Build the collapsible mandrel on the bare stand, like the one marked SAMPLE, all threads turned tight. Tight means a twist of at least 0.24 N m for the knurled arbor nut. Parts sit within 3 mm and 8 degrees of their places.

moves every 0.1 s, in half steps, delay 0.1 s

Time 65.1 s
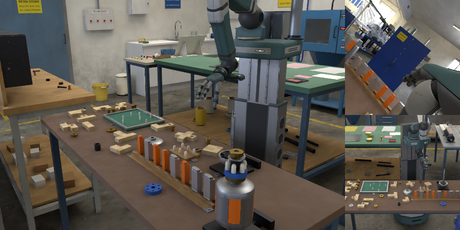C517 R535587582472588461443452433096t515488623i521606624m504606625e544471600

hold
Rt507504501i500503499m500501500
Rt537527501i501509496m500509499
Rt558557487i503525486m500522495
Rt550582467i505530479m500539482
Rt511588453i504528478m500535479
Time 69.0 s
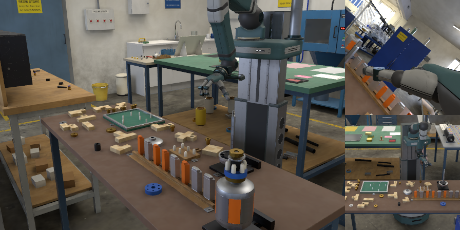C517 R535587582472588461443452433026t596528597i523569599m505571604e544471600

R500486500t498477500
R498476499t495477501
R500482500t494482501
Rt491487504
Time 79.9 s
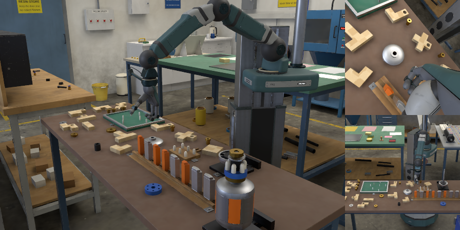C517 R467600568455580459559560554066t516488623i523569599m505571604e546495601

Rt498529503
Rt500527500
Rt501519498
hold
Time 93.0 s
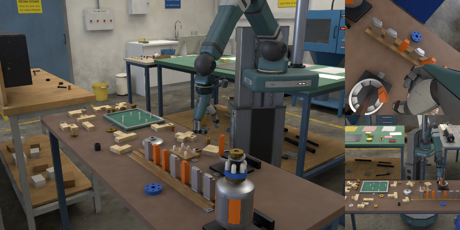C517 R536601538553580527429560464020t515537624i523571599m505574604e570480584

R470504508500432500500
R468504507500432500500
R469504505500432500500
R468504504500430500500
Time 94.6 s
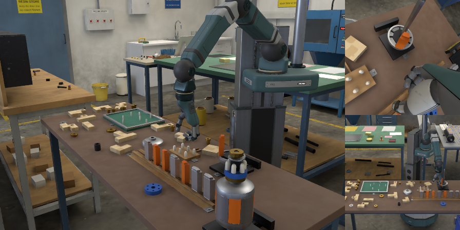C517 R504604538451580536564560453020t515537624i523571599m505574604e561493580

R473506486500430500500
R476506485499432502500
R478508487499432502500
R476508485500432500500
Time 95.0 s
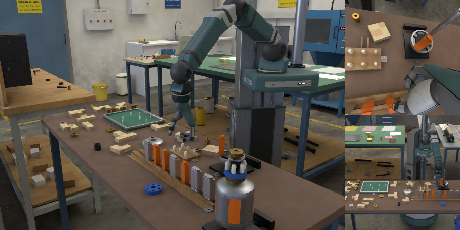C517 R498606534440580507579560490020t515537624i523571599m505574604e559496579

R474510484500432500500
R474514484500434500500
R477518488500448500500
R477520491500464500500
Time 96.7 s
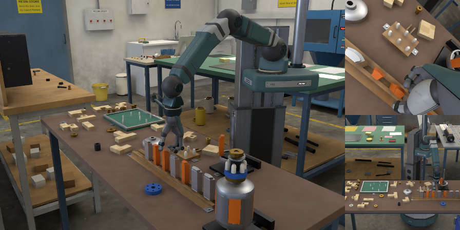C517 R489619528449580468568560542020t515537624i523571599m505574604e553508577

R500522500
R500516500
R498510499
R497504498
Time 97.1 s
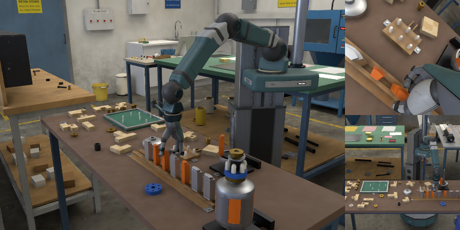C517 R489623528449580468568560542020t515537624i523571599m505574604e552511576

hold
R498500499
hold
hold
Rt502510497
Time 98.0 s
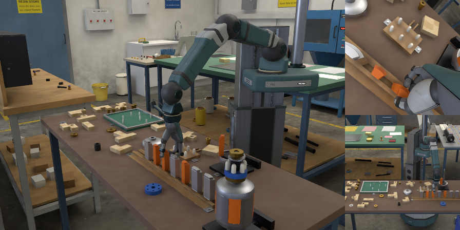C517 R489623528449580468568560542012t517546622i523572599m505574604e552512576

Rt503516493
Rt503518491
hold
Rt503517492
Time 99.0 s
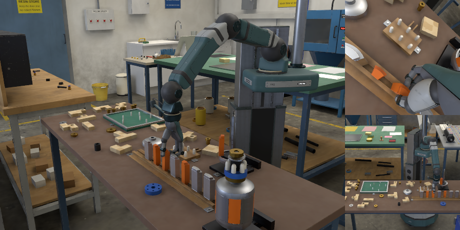C517 R489622528449580468568560543011t517550621i523575599m505577604e552511576

R506444502500508500500
R518442506500522500500
R530448507500538500500
R536458508500552500500
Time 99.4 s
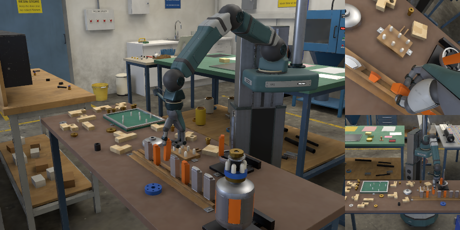C517 R491611529445580474572561534011t517550621i523575599m505577604e555503578

R534466507500562500500
R530474507501568498500
R524480507501570498500
R521482508500568500500
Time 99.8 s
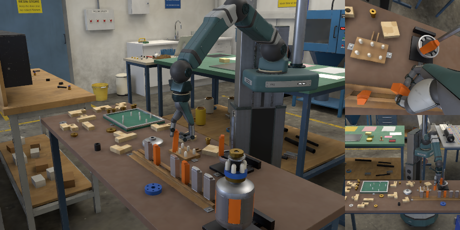C517 R498604531440580501580560498011t517550621i523575599m505577604e559496579

R520484507500568500500
R520486507500568500500
R520486507500568500500
R519486508501568498500
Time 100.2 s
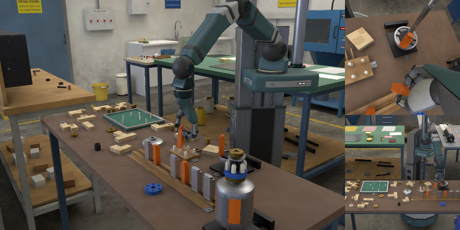C517 R502601534448580530569560460011t517550621i523575599m505577604e561494579

R519486508501568498500
R519488508500568500500
R520488510500568500500
R519486511500568500500
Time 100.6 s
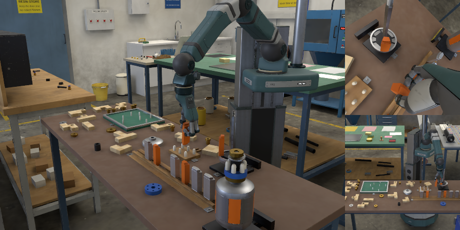C517 R507598537469580552541560432011t517550621i523575599m505577604e562492580

R519488511500568500500
R520488510500568500500
R520488510500568500500
R521488512500568500500
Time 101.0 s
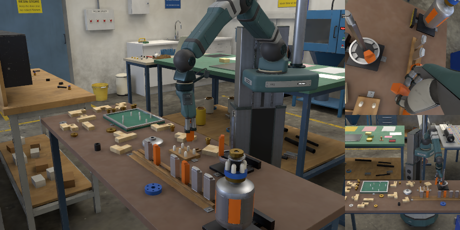C517 R513595539498580560503560420011t517550621i523575599m505577604e563488582

R521486512500568500500
R523488512500568500500
R523488512500568500500
R523488512500568500500
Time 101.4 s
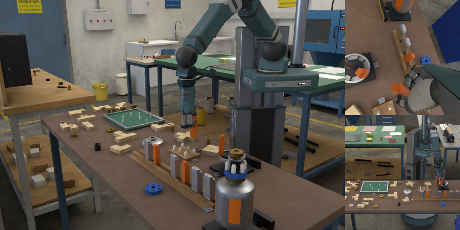C517 R519593541527580554464560429011t517550621i523575599m505577604e565484585

R525488510500568500500
R526490511500568500500
R526490511500568500500
R526488511500568500500
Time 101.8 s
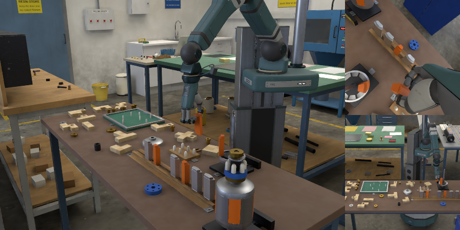C517 R524591543548580537437560451011t517550621i523575599m505577604e568479589

R527488510500568500500
R529490511500568500500
R529490511500566500500
R530490509500566500500
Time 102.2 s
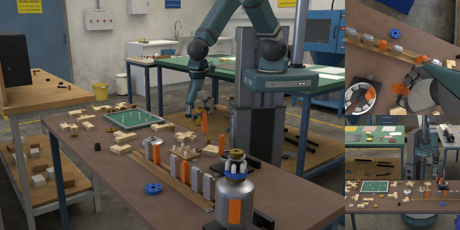C517 R531588544560580505420560493011t517550621i523575599m505577604e573473593

R530490509501568498500
R530490509501568498500
R531492508500568500500
R531494508500568500500
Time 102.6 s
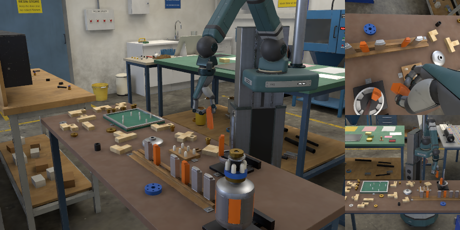C517 R538586545555580476427560532011t517550621i523575599m505577604e578468597

R531494508500568500500
R533494506500568500500
R534494507500568500500
R534498507501568498500
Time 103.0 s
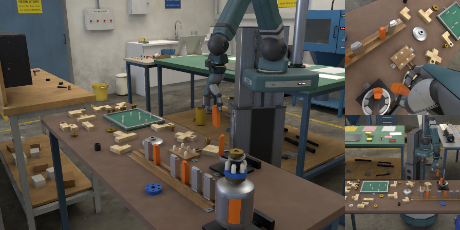C517 R544585546536580452451560563011t517550621i523575599m505577604e585464600

R536500508501568498500
R539506508500568500500
R541512507500566500500
R541526507500562500500
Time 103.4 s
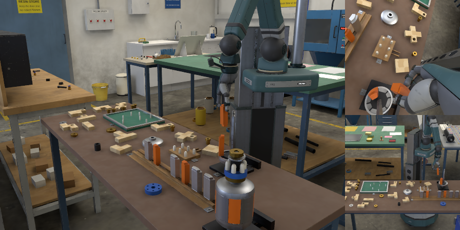C517 R551586547509580440488560579011t517550621i523575599m505577604e590461602

R537540507500556500500
R527552507501540498500
R517560504501524498500
R506562499500510500500
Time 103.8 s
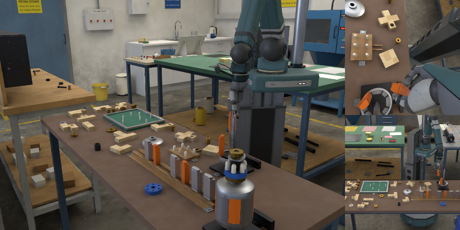C517 R557595548488580441516560578011t517550621i524575599m505577604e591462598

R500558493
R497542488
R496524485
R498510486500498500500
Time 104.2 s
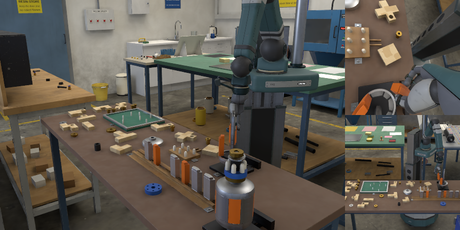C517 R557606546486580441518560578011t517550621i523575599m505577604e586468589

R500504490
R499500494
R500500497
hold
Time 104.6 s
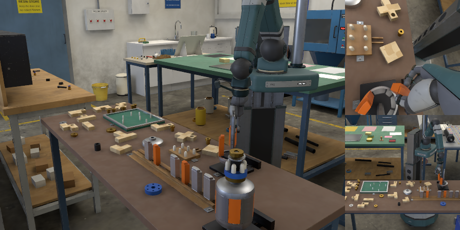C517 R557607544487580441518560578011t517550621i523575599m505577604e585470587

hold
R499500494
R497502488500498500500
R497504488
R497504488500498500500
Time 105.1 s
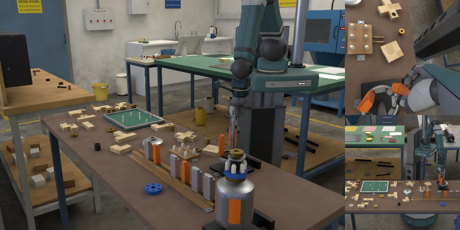C517 R556607543487580441517560578011t517550621i523575599m505577604e585471586

R499504492
R499504492
hold
R499502494
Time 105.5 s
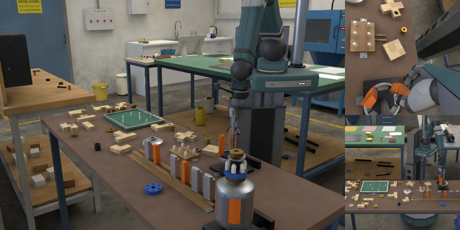C517 R556608541487580441517560578011t517550621i523575599m505577604e585472585

R500504497
R500504500
R500504500
hold
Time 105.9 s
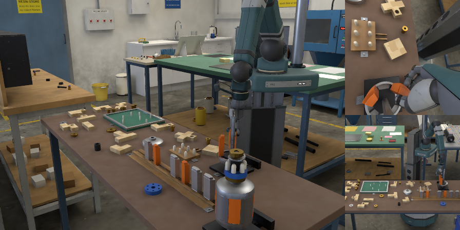C517 R556609540487580441517560578011t517550621i523575599m505577604e584472584

R500502500
R500502503
R500502503
R499502502
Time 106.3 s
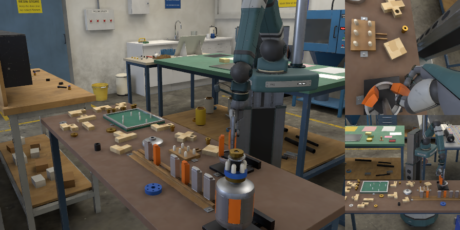C517 R556609540487580441517560578011t517550621i523575599m505577604e584473584

R500502500
hold
hold
hold
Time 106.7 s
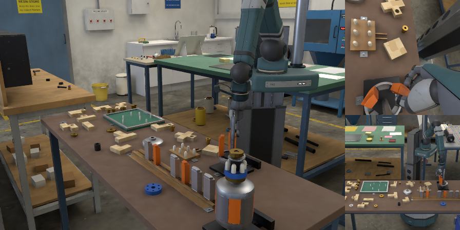C517 R556610540487580441517560578011t517550621i524575599m505577604e584473584

R500504500
R500506497500498500500
R501506496
R501504496
hold
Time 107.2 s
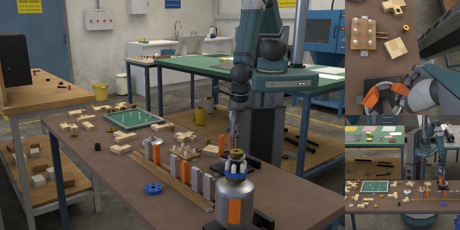C517 R556611540488580441516560578011t517550621i523575599m505577604e584474583

hold
Rt498488504i500499500m500499500
Rt496472506
R500502500t496468506
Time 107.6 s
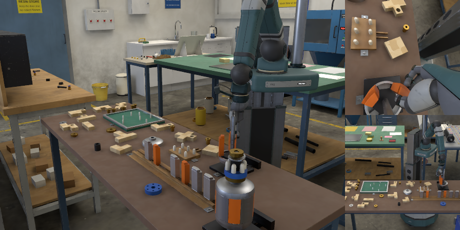C517 R556611540488580441516560578014t517546622i523574599m505576604e584474582

Rt497481503i500501500m500501500
Rt499491502
Rt500498501
Rt501503500
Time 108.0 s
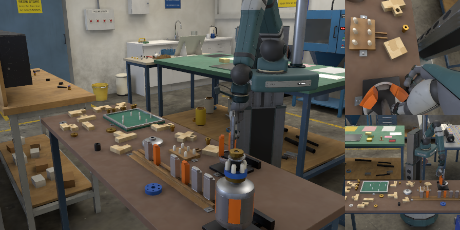C517 R556611540488580441516560578028t514532626i523574599m505577604e583474582

Rt502506498
Rt502503499
Rt502502499
Rt500500499
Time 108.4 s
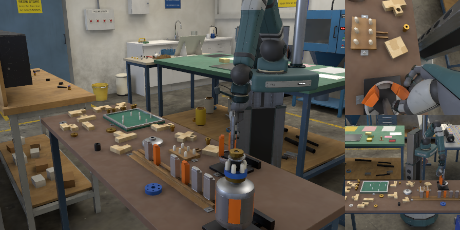C517 R556611540488580441516560578023t516538625i523575599m505577604e583474582

Rt499500500
R500498500
R500488500
R499476502
R498458503
R494442505500502500500
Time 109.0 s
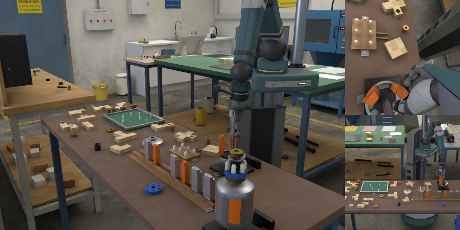C517 R556609540488580441516560578023t515537625i523575599m505577604e584472584

R475442511500510500500
R450452518500518500500
R424472527500524500500
R408490535500530500500
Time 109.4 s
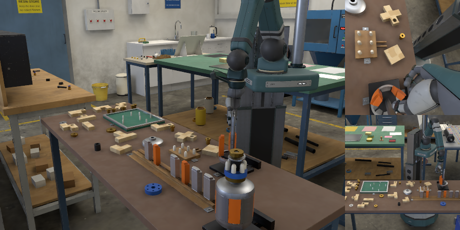C517 R550597542484580442521560577023t515537625i523575599m505577604e587467592

R401504535500534500500
R399510531500534500500
R398512523500532500500
R396512514500528500500
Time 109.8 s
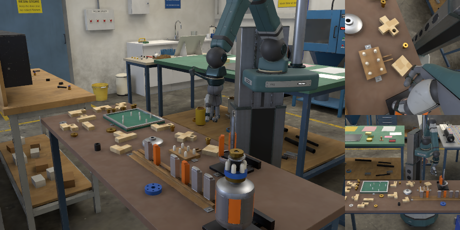C517 R529597550471580447539560570023t515537625i523575599m505577604e577470595

R396512502500524500500
R395512489499522502500
R397514476499520502500
R398516467499516502500
